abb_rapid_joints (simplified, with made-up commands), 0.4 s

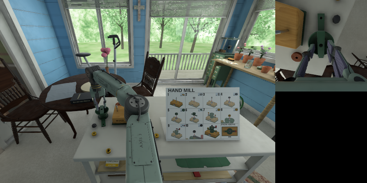R joints -3 99 -84 52 93 -100 33, 806 329 95, 0 0 -100, -40 92 0, 38. Torso joints 596. Base. Camera 246 11 550, 86 10 -50, 12 -99 0
MoveAbsJ [-3.3,99.1,-84.2,52.0,93.5,-100.2,32.5], v10, fine, tool0;
g_MoveTo 38.2;
Set_torso [595.6];
Set_base [0.0,0.0,0.0];

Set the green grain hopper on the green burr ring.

MoveAbsJ [-2.5,97.4,-84.4,53.7,92.5,-98.9,33.2], v50, fine, tool0;
